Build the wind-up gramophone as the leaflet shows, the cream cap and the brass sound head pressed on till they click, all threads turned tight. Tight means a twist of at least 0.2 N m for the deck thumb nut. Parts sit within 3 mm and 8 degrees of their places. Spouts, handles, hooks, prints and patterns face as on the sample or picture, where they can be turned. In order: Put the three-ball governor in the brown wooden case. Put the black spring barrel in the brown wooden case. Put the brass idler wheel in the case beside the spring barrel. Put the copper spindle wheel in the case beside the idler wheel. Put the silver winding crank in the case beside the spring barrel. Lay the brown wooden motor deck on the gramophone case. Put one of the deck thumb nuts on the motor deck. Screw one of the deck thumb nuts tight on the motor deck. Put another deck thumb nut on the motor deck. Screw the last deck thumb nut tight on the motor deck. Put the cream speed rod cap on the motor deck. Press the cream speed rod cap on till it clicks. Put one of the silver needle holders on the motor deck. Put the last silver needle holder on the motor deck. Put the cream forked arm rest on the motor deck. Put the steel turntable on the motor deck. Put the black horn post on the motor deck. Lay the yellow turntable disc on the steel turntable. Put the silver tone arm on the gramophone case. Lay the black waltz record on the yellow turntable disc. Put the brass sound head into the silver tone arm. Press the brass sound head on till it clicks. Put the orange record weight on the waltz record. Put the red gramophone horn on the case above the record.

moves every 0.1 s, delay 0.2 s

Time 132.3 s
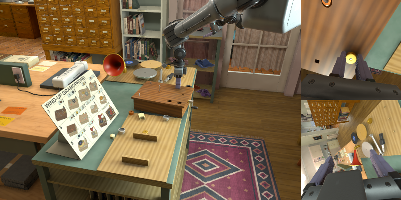C529 R584603670437547561539588473094e708582639 L544676606501600499523501597027e531578541

L500503501502554500500
L500503501501554500500
L500503501501554500500
L500503501501554500500
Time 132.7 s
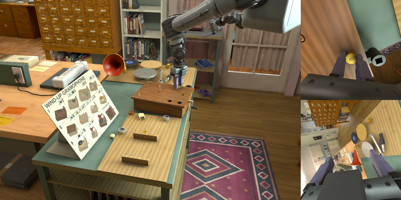C529 R584603670437547561539588473094e708582639 L544676606500600499587500550027e528572543

L500503501501554500500
L500503501501554500500
L500503501501554500500
L500503501501553500500
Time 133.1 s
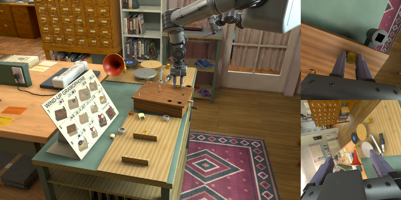C529 R584603670437547561539588473094e708582639 L543676606501600499596499471027e527566547

L500503501502553500500
L500502501502554500500
L500502501501550501500
L500502500501542501500
